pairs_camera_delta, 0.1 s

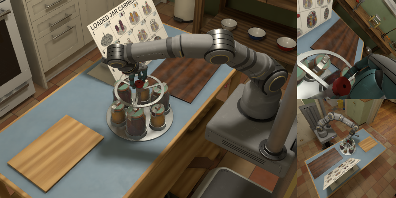R -35 -58 1285, 0 73 69, 69 -50 53, 23, tips 13 15 104, 13 64 105, 5 37 54. Base. Camera 1816, 0 -73 -69

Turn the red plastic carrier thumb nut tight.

position x=+1 y=-1 z=+0 rotation rx=+0.1 ry=-24.0 rz=-22.8 grip=+3 thumb thumb_x=+0 thumb_y=-2 thumb_z=+0 index index_x=+0 index_y=+2 index_z=+0 middle middle_x=+0 middle_y=+0 middle_z=+5
